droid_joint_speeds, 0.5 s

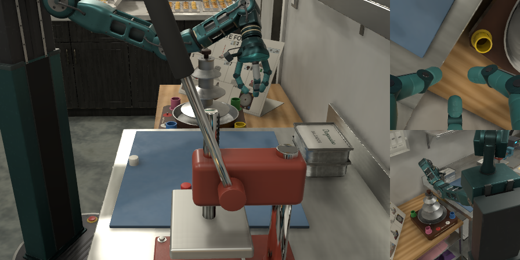R joints -22 61 61 -45 -106 -112, 652 143 1000, 10 -1 -99, -46 89 -6, 36, tips 0 -26 152, 23 13 152, -23 13 153. Torso joints 619. Base. Camera 1010 -1074 1458, -38 82 -43, 91 42 0

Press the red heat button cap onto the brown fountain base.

[0.43, -0.13, 0.35, 0.18, 0.01, -0.56, 0.76, 0.000, 0.000, 0.000, 0.000, 0.000, 0.000, 0.000, 0.000, 0.000, 0.000, 0.000, 0.000, 0.000]
